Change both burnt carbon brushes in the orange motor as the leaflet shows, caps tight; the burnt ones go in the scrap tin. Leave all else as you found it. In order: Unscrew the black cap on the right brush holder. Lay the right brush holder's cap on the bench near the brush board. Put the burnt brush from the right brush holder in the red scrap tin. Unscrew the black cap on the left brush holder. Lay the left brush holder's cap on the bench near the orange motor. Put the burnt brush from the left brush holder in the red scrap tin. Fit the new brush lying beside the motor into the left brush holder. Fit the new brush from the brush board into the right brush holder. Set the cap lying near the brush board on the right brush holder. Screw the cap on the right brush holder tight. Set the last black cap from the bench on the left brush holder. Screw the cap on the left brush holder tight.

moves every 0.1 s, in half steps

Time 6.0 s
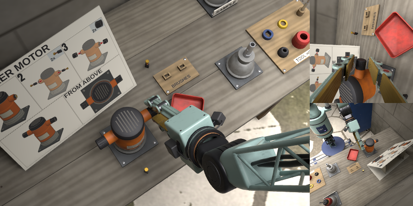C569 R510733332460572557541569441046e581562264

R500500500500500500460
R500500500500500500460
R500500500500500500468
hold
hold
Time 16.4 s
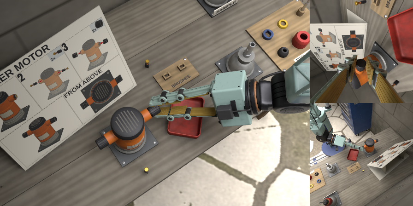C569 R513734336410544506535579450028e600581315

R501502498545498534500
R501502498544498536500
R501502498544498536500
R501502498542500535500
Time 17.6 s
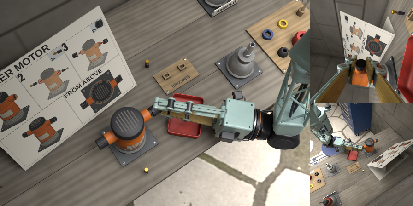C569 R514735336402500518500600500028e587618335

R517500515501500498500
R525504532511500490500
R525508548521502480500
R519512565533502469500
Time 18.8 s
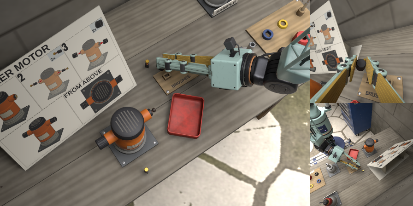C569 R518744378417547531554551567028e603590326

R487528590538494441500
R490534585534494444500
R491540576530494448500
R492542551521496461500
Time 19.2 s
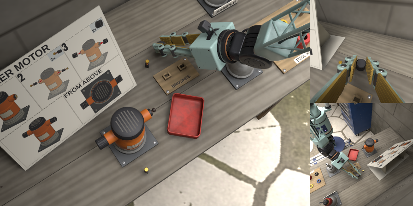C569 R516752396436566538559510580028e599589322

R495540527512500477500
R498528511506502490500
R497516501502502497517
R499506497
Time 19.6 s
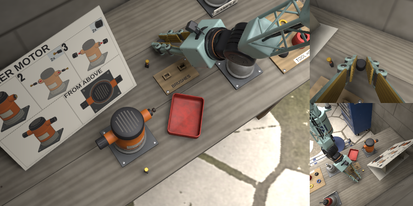C569 R515758400443571541559500581028e595593322

hold
hold
hold
hold
hold
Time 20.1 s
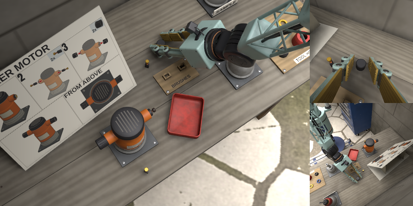C569 R515758400443571542559500581046e594593322

hold
R501484498
R503468495498502503484
R508450484489510510500
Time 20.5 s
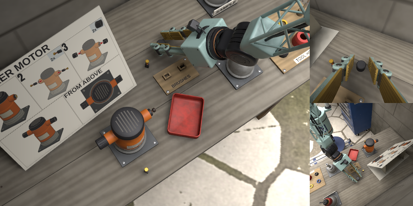C569 R516753399442570542560502580045e596590321

R513446471477518519500
R519448453467526527500
R523460439460530532500
R520472428451532534500
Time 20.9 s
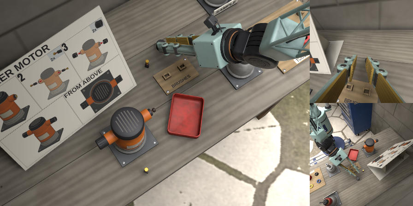C569 R520744389437568538572533562030e602581316

R518478424450530533500
R516482423446528530500
R512486423445526529500
R507486423443526528500
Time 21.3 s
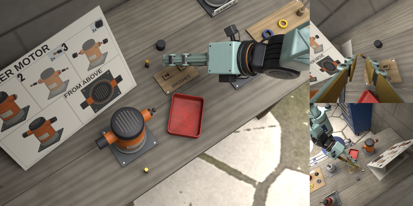C569 R523739373430565528571565526030e607575313

R503488422441524527500
R498488422440522525500
R494490421439520524500
R488488420438520521500
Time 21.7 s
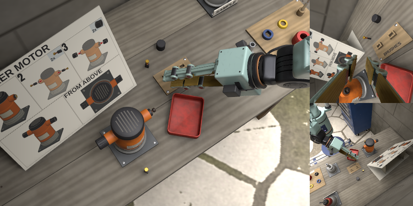C569 R523737358424562517561578488030e609573312

R483490424436518520500
R479490426437514518500
R474492431441512516500
R468494441456508511500
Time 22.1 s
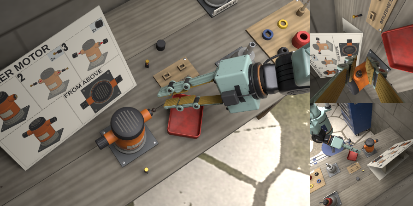C569 R518734342417556502546569444030e608574312

R467496454471504506500
R473500472484500504500
R482500484493498503470
R490500494
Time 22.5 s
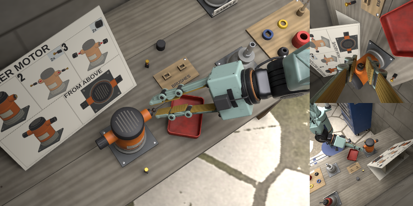C569 R513734336416555498543564437026e604575311

hold
hold
hold
hold
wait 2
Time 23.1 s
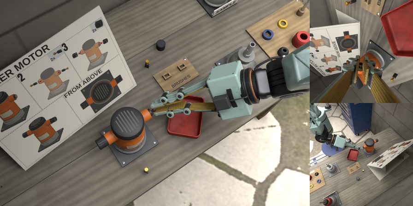C569 R513734336416554497544564437011e604575311

R509500505
R519500511
R532500520498502499500
R539502524496506500500
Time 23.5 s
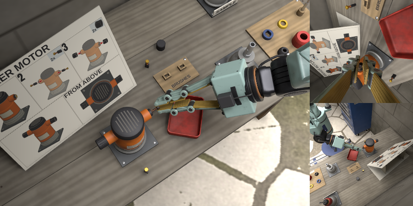C569 R516734338416555498543564436011e606575312

R543506522488520497500
R539510512480534495500
R533514499475546492500
R530516493471552490500
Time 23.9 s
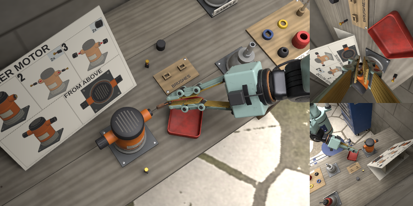C569 R525736341418557508529553420011e609573312

R527516486468556487500
R525518482466556486500
R522520479469556486500
R520522479469556486500
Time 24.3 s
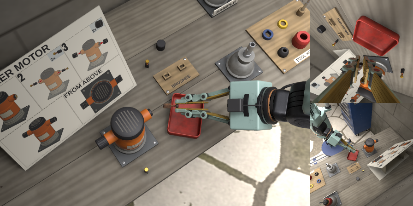C569 R530740338428566523497530405011e604568302

R518522478469558486500
R518526478467556485500
R514526481468556487500
R514526485470552488500
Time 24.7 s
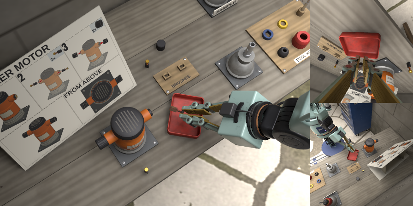C569 R534745334445577531460509409011e598564291

R510522487476542490500
R505514491484528492500
R501506494491514495500
R501502498
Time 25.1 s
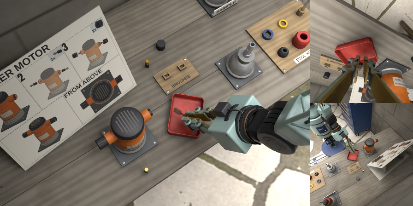C569 R536749332456584532441500419011e595563286

hold
hold
hold
hold
R501510498
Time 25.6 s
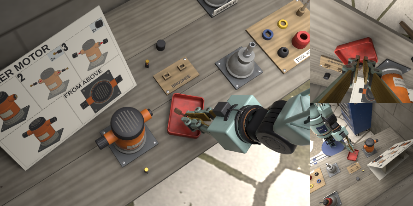C569 R536749332456584532441500419011e595563286

R503520495
R503532495
R503538495
R502534497
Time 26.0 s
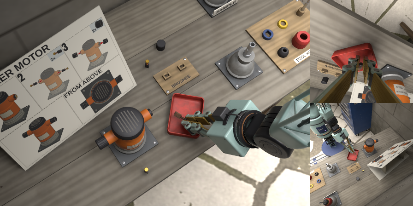C569 R536756331456584532441500419011e591568289

R501522498500500500515
hold
hold
hold
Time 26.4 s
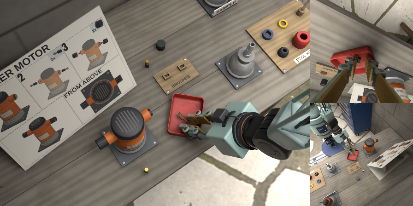C569 R536757331456584532441500419026e589570291

hold
hold
hold
R500484500
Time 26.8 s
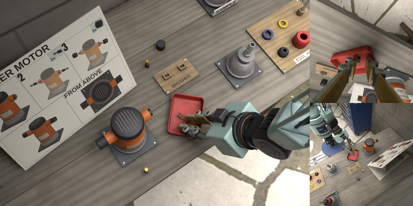C569 R536757331456584532441500419026e589570291

R500466500500502500500
R502440497499510506500
R500428493497520512520
R490422482494534522500
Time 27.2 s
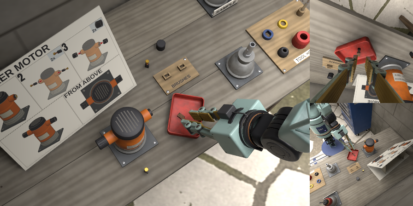C569 R536744330454581535433494426027e595562284

R477428472490544531500
R460440462489548538500
R448448452488548542500
R435458446487548544500
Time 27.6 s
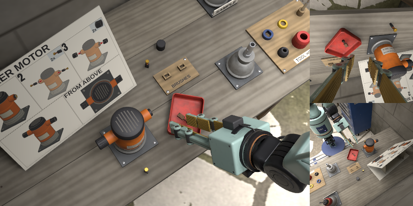C569 R529732323448573544418471450046e595556270

R428464445487546544500
R420472442488542547500
R417478440489540549500
R414484441488540551500
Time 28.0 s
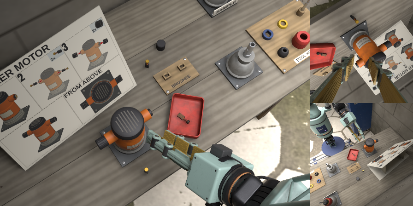C569 R511725309442558557424437486046e581559256

R412488444489538552500
R410496448491536553500
R411504450492536556500
R412516460492534556500
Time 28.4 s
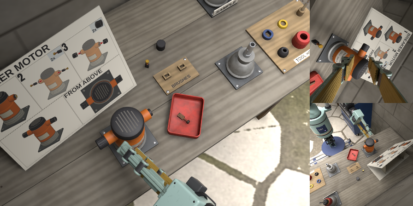C569 R492725299440541568452413511046e562570240

R418526473496534553500
R431536498497530547500
R445542518500524538500
R457534537502514524500
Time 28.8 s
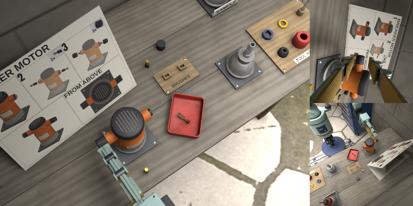C569 R479732300445526579483404521046e543590230

R465526542
R477514538
R483510527502498501460
R491506511500498500460
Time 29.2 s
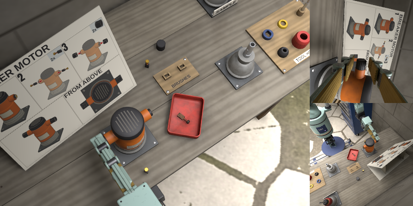C569 R474734306445524580486403520046e539597235

R498502503500498500460
hold
R499500502500500500466
hold
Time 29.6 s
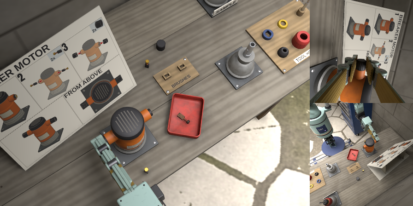C569 R474734306445524580486403520028e539597236

hold
hold
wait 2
R499500502491500495500
R499498502482500487500
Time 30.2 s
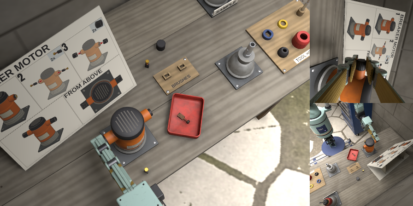C569 R474734306446529579484404523028e540596236

R499498502472500481500
R498498503470500480500
R500498504470498480500
R500498504472498481500
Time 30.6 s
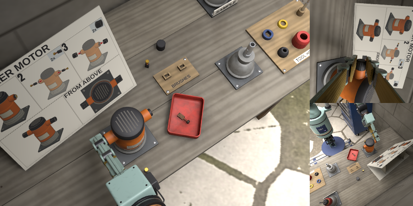C569 R473733307453553570470415544028e554578239

R500500504474498482500
R501500505475498483500
R501500505480498488500
R501500503485498491510
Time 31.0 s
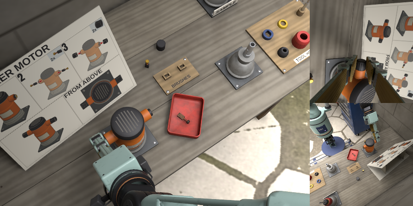C569 R473733307464576554457435563028e565569244

R501502503495498497509
hold
hold
R500496500
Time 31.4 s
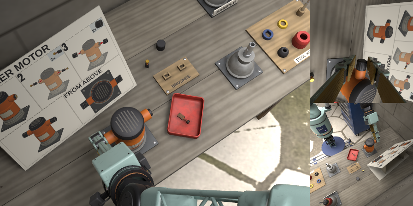C569 R473733307464577552456437564037e565569245

R504500493
R507506488
R502516497
R494530510
